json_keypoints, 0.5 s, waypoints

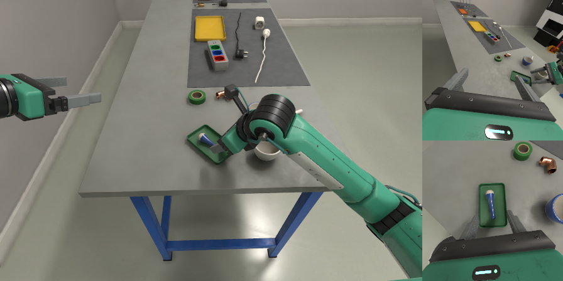R 547 -77 914, 47 36 -81, 70 -71 9, 65. L 575 246 1083, 70 -57 -42, -61 -79 4, 110. Camera 133 -6 1391, 66 -6 -75, -9 -100 0
{"right": {"points": [490.5, -120.4, 1010.4, 517.0, -46.8, 910.0, 576.5, -107.2, 917.4]}, "left": {"points": [490.4, 314.5, 1133.9, 535.2, 194.9, 1085.7, 614.8, 297.5, 1080.3]}}

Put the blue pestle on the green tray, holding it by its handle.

{"right": {"points": [465.0, -140.8, 1081.4, 484.2, -60.2, 980.0, 557.6, -134.5, 989.0]}, "left": {"points": [490.2, 314.5, 1134.0, 535.0, 195.0, 1085.8, 614.6, 297.6, 1080.4]}}
